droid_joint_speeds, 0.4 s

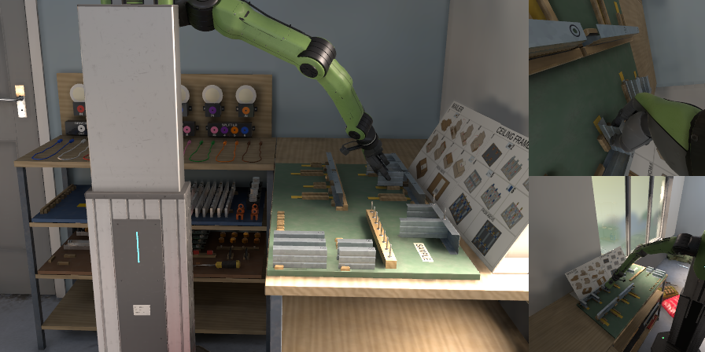R joints -42 64 61 -4 37, 187 -729 57, -16 -60 -79, 98 -3 -18, 0, tips 14 40 124, 23 52 124, 4 51 125, -10 43 56. Torso joints 886. Base. Camera -1609 -345 579, 96 0 -28, 1 -100 0

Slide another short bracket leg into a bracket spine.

[0.11, -0.09, -0.10, 0.07, -0.11, 1.00, 0.000, 0.000, 0.000, 0.000, 0.000, 0.000, 0.000, 0.000, 0.000, 0.000, 0.000, 0.000, 0.000, 0.000, 0.000, 0.000]
